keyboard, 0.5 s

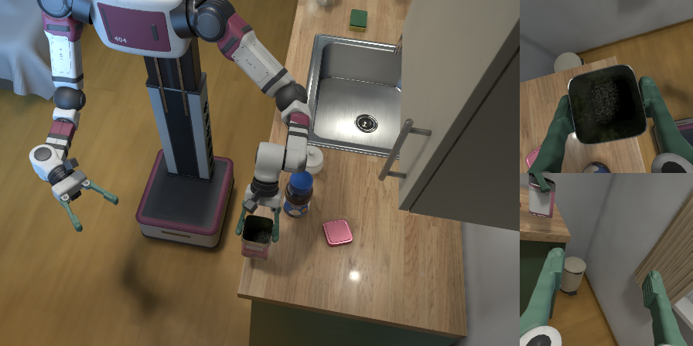R -385 1082 537, 73 14 -66, -65 -11 -75, 98. L 30 1084 490, -11 83 -54, -98 0 19, 79. Camera 2162, 3 85 52, 100 -3 0

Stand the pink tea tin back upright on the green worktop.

L> d102 f43 w6 q18 x10
